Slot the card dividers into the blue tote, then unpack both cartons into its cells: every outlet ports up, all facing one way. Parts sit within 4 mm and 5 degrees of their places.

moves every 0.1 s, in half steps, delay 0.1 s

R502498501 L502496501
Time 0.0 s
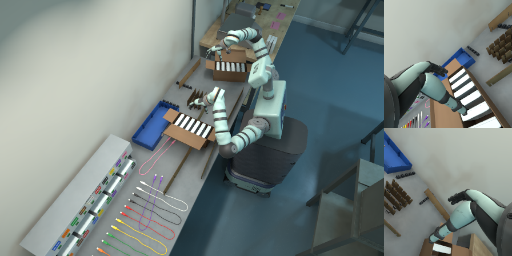C555 R549765583500600500406500534081t513490603i518589604m503590605e621747624 L522779482500600500594500466081t513510603i518411604m503410605e559773412

R504490499 L504490499
R507476498e505480495 L506478500e507478498
R509462498501500502500e512460493 L509462498501500502500e516456496
R511450499e517446490 L511448499e518444495
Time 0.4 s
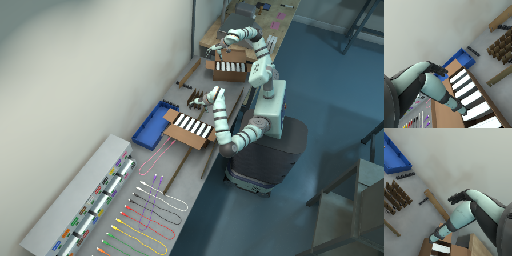C555 R549761582500600500406500534081t513490603i518589604m503590605e622746623 L522775482500600500594500466081t513510603i518411604m503410605e560771412

R509444498e514446487 L509444498e512442501
R504446501e510448486 L502444501e509444505
R499456502e509454490 L499454502e507450504
R498460501e507456491 L499460502e508454502
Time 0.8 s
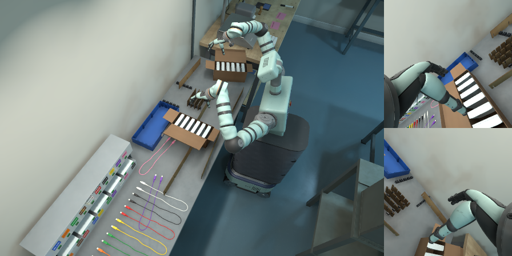C555 R550750582499600501406499534081t513490603i518589604m503590605e626733621 L524763482499600501594501466081t513510603i518411604m503410605e564758411

R500458500e509454490 L499456502e510452501
R502458501e509456490 L502456501e508454502
R504460501e507460491 L504460501e506458502
R501462502e504460493 L502462501e506458502
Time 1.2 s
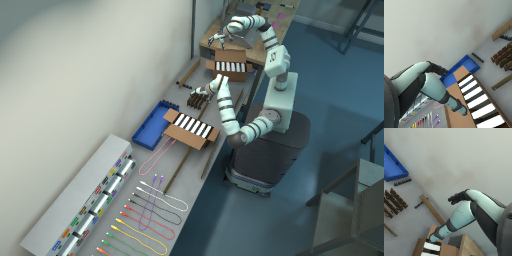C555 R550741582500600501406499534081t513490603i518589604m503590605e628722618 L523755482499600501594501466081t513510603i518411604m503410605e566748411

R499462502e505458491 L499462502e508456502
R498462501e505458491 L499464502e505456504
R499468502e504460493 L499466502e505458504
R499478502498500499500e503466497 L499476502498500499500e506464502
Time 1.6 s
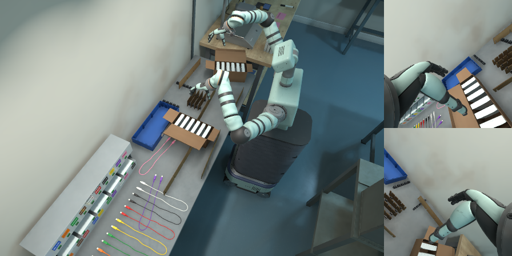C555 R549733582500600501406499534081t513490603i518589604m503590605e630713616 L523747482500600500594501466081t513510603i518411604m503410605e569738411

R499494502e499484498 L499492502e501482502
hold
R499500502
hold
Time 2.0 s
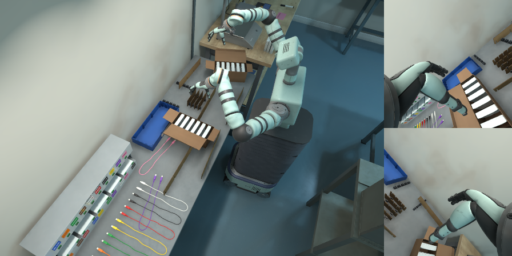C555 R549732583500600500406500534081t513490603i518589604m503590605e630709616 L522746482500600499594500466081t513510603i518411604m503410605e569733411

hold
B500500501
B494502510
B485506526
